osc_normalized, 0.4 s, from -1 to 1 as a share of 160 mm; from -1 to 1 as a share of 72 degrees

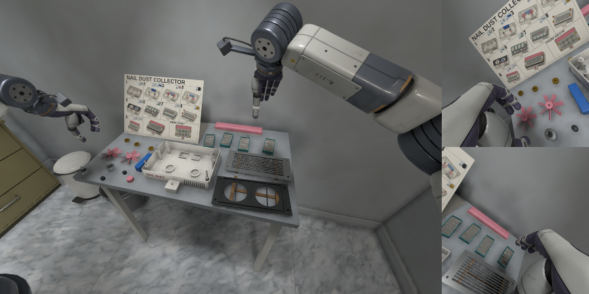R 625 21 301, 0 0 -100, 100 0 0, 96, tips 15 -12 123, 21 106 124, 4 106 125, -13 107 122, -28 104 102. L 500 581 192, 0 0 -100, -99 -13 0, 44, tips 15 -17 124, 24 -76 125, 6 -76 125, -10 -40 66, -21 -39 60. Base. Head 13 40. Camera 133 19 541, 74 17 -65, 23 -97 0

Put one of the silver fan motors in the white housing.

[0.000, 0.000, 0.000, 0.000, 0.000, 0.000, -1.00, 0.000, 0.000, 0.000, 0.000, 0.000, 0.000, 0.000, 0.000, 0.000, 0.000, 0.000, 0.000, 0.000, 0.000, 0.000, 0.001, 0.003, -0.365, 0.000, 0.000, 0.000, 0.08, 0.000, 0.000, 0.000, 0.000, 0.000, 0.000, 0.000, 0.000, 0.000, 0.000, 0.000, 0.000, 0.000, 0.000, 0.000, 0.000, 0.000, 0.000, 0.000, 0.000]
